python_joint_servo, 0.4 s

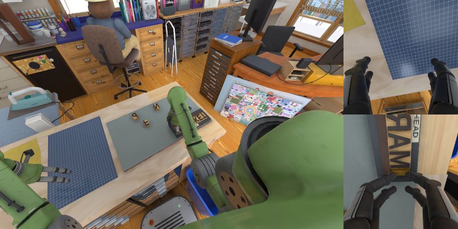R joints 5 -26 79 62 65 -154 -126, 455 -231 63, 0 0 -100, -99 -10 0, 19, tips 19 -17 147, 18 17 146, -18 17 147, -18 -18 147. L joints 28 -22 87 50 64 -152 115, 436 385 95, 2 1 -100, -18 -98 -1, 126, tips 18 74 147, 18 -74 147, -18 -74 147, -18 74 147. Torso joints 776. Base. Head -26 51. Camera 101 -33 696, 56 -27 -78, -44 -90 0
right.servo_j([0.088, -0.450, 1.376, 1.081, 1.136, -2.688, -2.197])
right.gripper.move(0.019)
right.move_thumb(0.019, -0.017, 0.147)
right.move_index(0.018, 0.017, 0.146)
right.move_middle(-0.018, 0.017, 0.147)
right.move_ring(-0.018, -0.018, 0.147)
left.servo_j([0.487, -0.384, 1.526, 0.873, 1.111, -2.654, 2.014])
left.gripper.move(0.126)
left.move_thumb(0.018, 0.074, 0.147)
left.move_index(0.018, -0.074, 0.147)
left.move_middle(-0.018, -0.074, 0.147)
left.move_ring(-0.018, 0.074, 0.147)
torso.move(0.776)
base.move(0.000, 0.000, 0.000)
head.move(-0.451, 0.896)

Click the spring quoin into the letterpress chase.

right.servo_j([0.084, -0.448, 1.365, 1.087, 1.129, -2.680, -2.200])
right.gripper.move(0.014)
right.move_thumb(0.019, -0.015, 0.147)
right.move_index(0.018, 0.015, 0.146)
right.move_middle(-0.018, 0.015, 0.147)
right.move_ring(-0.018, -0.015, 0.147)
